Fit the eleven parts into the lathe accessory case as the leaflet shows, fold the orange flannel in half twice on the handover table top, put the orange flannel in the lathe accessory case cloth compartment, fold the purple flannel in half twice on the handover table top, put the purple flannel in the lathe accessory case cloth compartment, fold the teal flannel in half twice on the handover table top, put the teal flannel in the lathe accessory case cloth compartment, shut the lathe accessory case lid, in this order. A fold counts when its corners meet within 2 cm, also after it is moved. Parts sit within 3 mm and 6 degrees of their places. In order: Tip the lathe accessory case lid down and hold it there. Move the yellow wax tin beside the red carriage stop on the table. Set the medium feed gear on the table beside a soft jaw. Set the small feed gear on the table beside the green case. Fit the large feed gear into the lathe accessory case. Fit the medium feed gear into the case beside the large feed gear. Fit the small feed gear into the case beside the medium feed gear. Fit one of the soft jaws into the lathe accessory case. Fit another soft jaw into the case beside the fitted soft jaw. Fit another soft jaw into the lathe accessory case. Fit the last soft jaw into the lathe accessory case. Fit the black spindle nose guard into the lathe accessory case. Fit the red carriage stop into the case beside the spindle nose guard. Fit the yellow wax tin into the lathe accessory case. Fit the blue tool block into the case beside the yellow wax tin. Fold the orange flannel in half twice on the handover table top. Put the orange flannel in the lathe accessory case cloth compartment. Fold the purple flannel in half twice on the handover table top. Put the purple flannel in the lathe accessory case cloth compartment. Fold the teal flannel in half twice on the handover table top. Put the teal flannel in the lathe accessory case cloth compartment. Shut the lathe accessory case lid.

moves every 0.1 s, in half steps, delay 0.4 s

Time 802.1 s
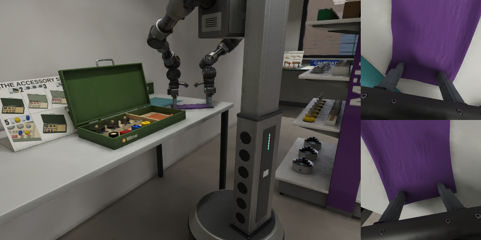C516 R544589636500600500492500600069e583488672 L486589631501600500508500400070e467479589

R502468500 L500466498
R498468502500498500500 L500468498500496500500
R496472506500494500500 L504472494500494500497
R490478512500486502500 L510478486500486498500e484484498
R486486516500478504497 L514486480500478496500e482492492
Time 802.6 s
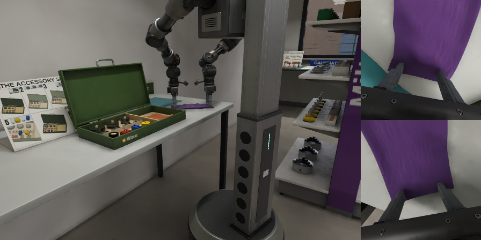C516 R544585636500600500492500600069e583486673 L486586631500600500508500400070e464476589

R480490520500472504500 L518492474500472496500e480502484
R478492522498470504500 L522492474500470496497
R474492520498468504500 L524494474500470496500
R474494518498470504496 L524494476502470496500
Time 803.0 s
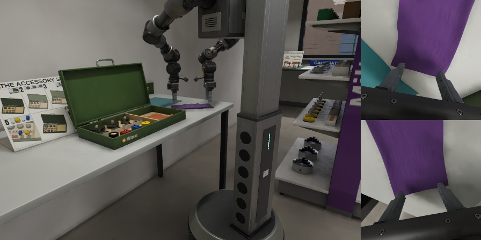C516 R543580637499600500488500599069e583483675 L487579630500600501512501401067e461472589

R474494514498470504500 L526494480502468496500
R474494514498468504500e484480504 L524494482502468496496
R472492510498468504500 L524494486502468496500
R472494510498468504496 L526494486502470496500
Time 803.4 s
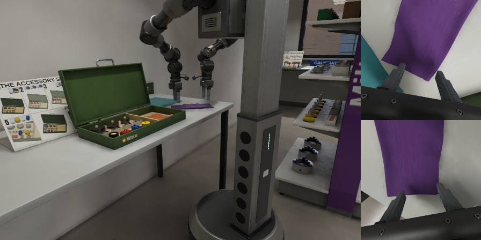C516 R540578641497600499470500595066e583479677 L490578625503600501530500405064e457473585

R472494506498470504500 L526494488502470496500
R474494506498470504500 L526494490502468496496
R474494502498468504500 L526494492502468496500
R474496502498468502497 L526496494502470498500
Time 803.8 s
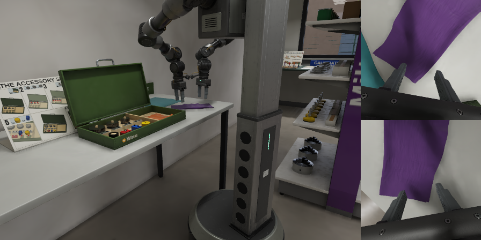C516 R534577644495600496447501585062e580475678 L496577621505600504553500415060e454476582

R476500500498470502500 L522500496502470498500
R478504502498470502500 L522504496502468498497
R480506502498468502500 L520506498502468498500
R480506500498468502497 L522508500502470500500e516514502
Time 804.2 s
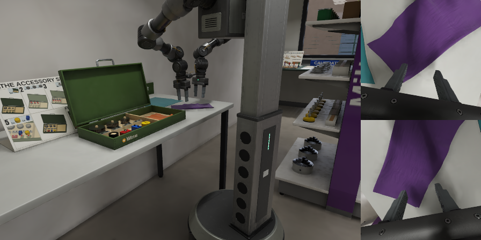C516 R528575645493600493429500571058e577473677 L501575619507600507571500429056e454479580

R480508498500470500500 L520510502502470500500e516512504
R482508498500470500500 L520508504502468500497
R482508494498468500500 L518508504502468500500
R482508496498468502497 L518508504502468500500
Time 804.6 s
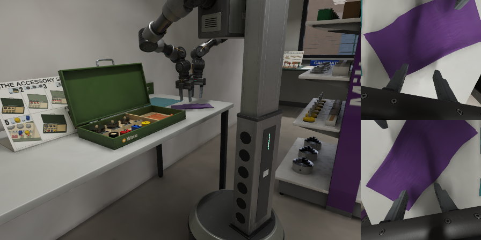C516 R523576646494599490415500553055e572472676 L506576618506599510585500447053e456483578

R482508494498470502500 L516508506502470500500
R484508494500470500500 L516508506500470498500
R486508492500468500500e468492480 L516508508502470498500
R486508490498468500497 L514508508502468500496
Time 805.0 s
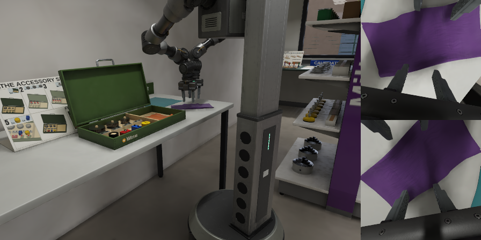C516 R519578645496599488406500533052e567471673 L510578619504599512594500467050e459486579

R488506490498470500500 L512508508502468500500
R490506488498472500500 L512508510502472500500
R494504494500482500500 L508506506500482500500
R498502498500492500500
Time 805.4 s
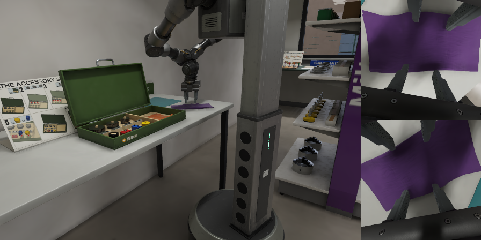C516 R516580644498599487401500511049e561471669 L513579620502599513599500488050e463490579

hold
hold
hold
hold
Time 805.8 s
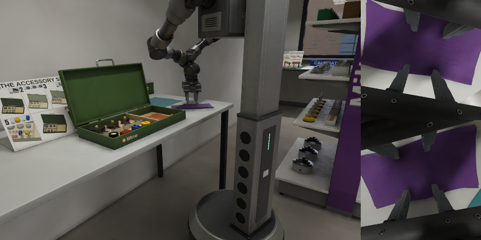C516 R514581642501599485400500493046e557470666 L515581622499599514600500507046e467493579

R498510500 L498508500
R498520500 L498518500
R498526498 L498526500
R498524498 L500524500
R498524498 L500522500
R500522500 L500516500
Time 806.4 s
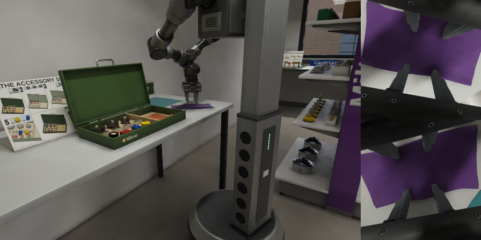C516 R514581642501599485400500492046e557471665 L515581622499599514600500508046e467493579

R500516502 L500510498
R500514500 L502506496
R500510498 L502504492
L502502490
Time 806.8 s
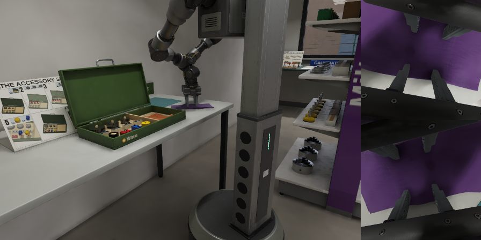C516 R513587642501599485400500492046e556475663 L515586622499599514600500507046e468495578

R500506500 L500502490e496500498
L500504490e496500500
L498506494500498500500e498500500
L500506496
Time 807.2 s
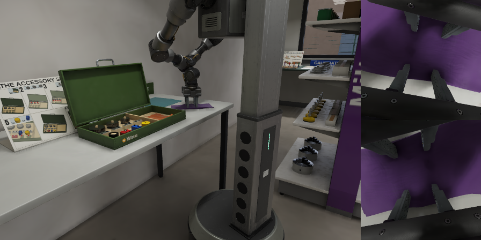C516 R513589642501599485400500492046e556477661 L515588621499599514600500507046e469496578

L498506500
L500508498
hold
hold
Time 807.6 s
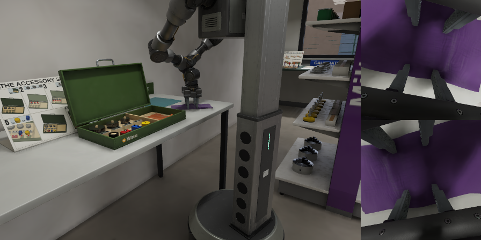C516 R513589642501599486400500492046e556477661 L515589619499599514600500508046e468496577

hold
R500506500500500500495 L498506500500500500495
hold
hold
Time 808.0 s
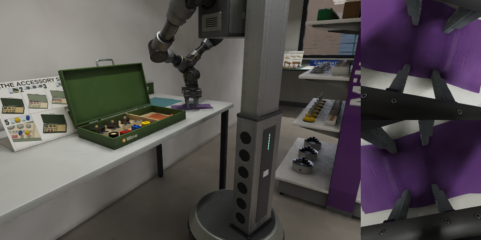C516 R513589642501599486400500492046e555477661 L515589619499599515600500508046e468496577

hold
R502506500500500500496 L498506500500500502495
hold
hold
hold
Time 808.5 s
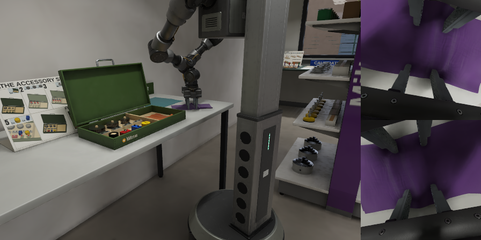C516 R513589642501599486400500492041e555477661 L515589619500599515600499508041e468497577

R500506500498500500495 L498506500498500500497
hold
hold
hold
R500506500500500500496 L498506498500500502495
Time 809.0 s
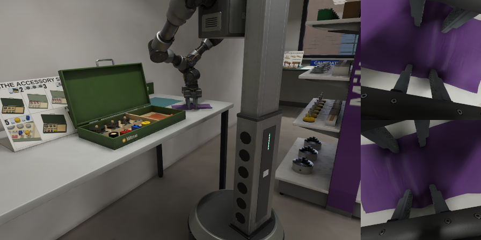C516 R513589642501599486400500492038e556477661 L515589619499599515600500508036e468497577

hold
hold
hold
R500506500500500500496 L496506500500500500496
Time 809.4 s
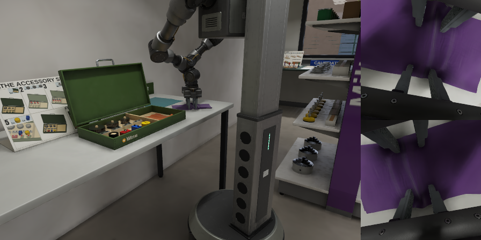C516 R513589642501599485400500492033e556477661 L516589619500599514600499508034e468496577

hold
hold
hold
R500506500500500500495 L498506498498500502496
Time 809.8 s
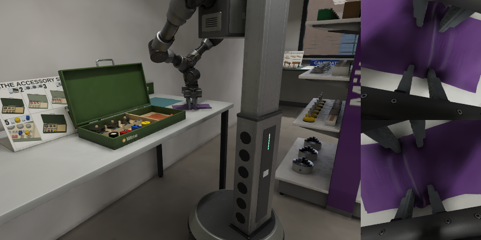C516 R513589642501599486400500492029e556477661 L516589619499599515600500508029e468497577

hold
hold
L498506500500500500500
R502506500498500500496 L498506500500500500496
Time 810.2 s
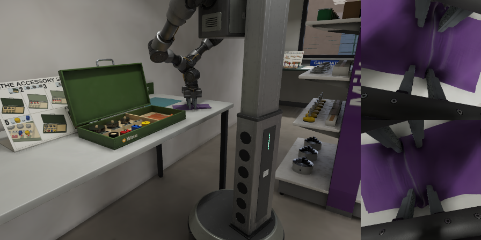C516 R513589642501599486400500492026e556477661 L516589619499599515600499508025e468497577

hold
R500506500500500500495 L496506498500500500495
hold
hold
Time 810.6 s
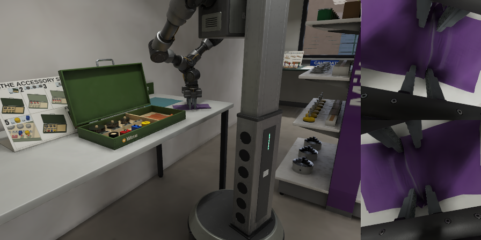C516 R513589642501599486400500492021e556477661 L516589619499599514600500508021e468497577

R500506500500500500496 L498506500498500502496
hold
hold
R502506502498500500497 L500506500500500500496
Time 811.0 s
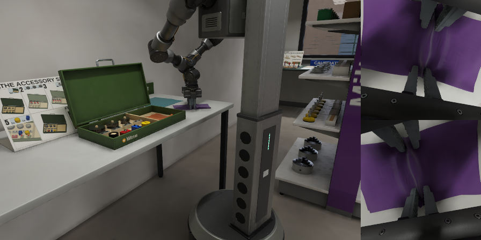C516 R513589642501599486400500492013e556477661 L515589619500599515600499508014e468497576

hold
L498506498
hold
hold
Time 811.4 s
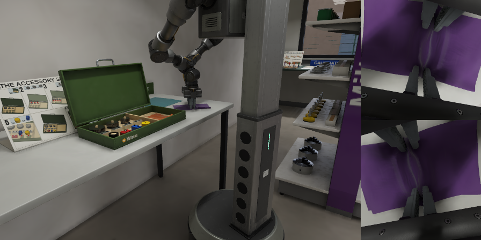C516 R513589642501599486400500492010e556477661 L515589619499599514600500508011e468497577

R500506502500500498490
hold
L498506498498500500495
hold
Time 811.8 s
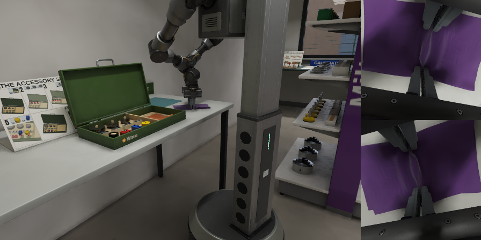C516 R513589642501599485400499492006e556477662 L515589619499599515600500508005e468497577

hold
L500506498500500500500
hold
hold
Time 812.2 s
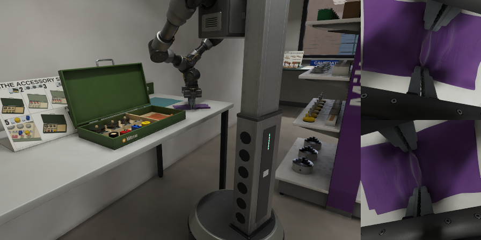C516 R513589642501599485400500492003e556477661 L515589619499599515600500508003e468497577

R500506502502500500510 L498506498498500500510
R500506502502500502506 L498506498498500500506
hold
R500506500
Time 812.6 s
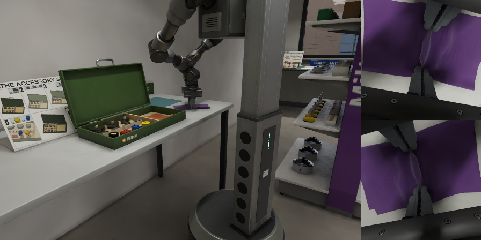C516 R513589642501599485400500492003e555477661 L515589619499599515600500508003e468497577

hold
hold
R500506500498500498507 L500506498500500500507
hold
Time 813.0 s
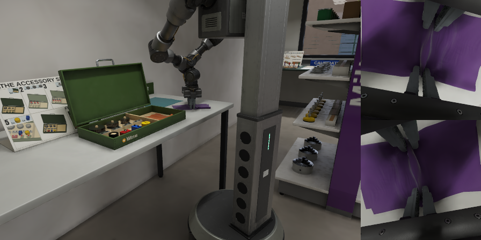C516 R513589642501599486400499492009e556477662 L515589619499599515600500508009e468497577

hold
hold
R502506500500500500508 L500506498498500500507
hold
R500506502500500500507 L500506500500500500508
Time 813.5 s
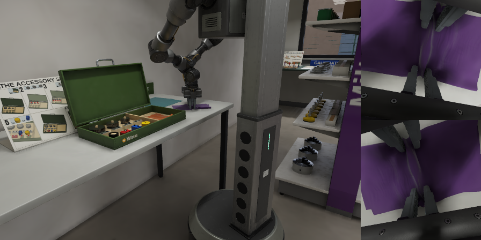C516 R513589642501599485400500492015e555477661 L515589619499599515600500508015e468497577

hold
R500506502500500500508 L500504500500500500507
hold
R502506502500500500506 L500506500498500500506
